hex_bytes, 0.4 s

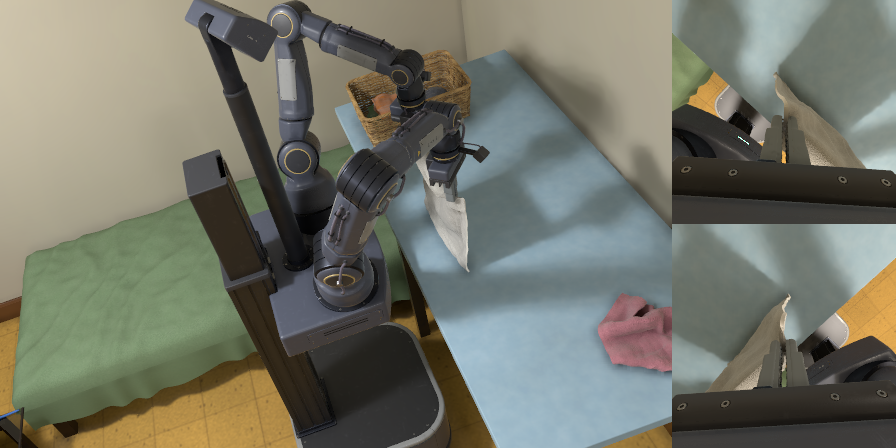R 20 1145 1234, -1 100 0, -45 0 -89, 5. L -38 1145 1447, 0 100 0, 84 0 -54, 4. Base. Camera 2201, -15 68 71, 98 22 0

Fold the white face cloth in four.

A0C601927800800800F57A319D7932800800800F71800800800
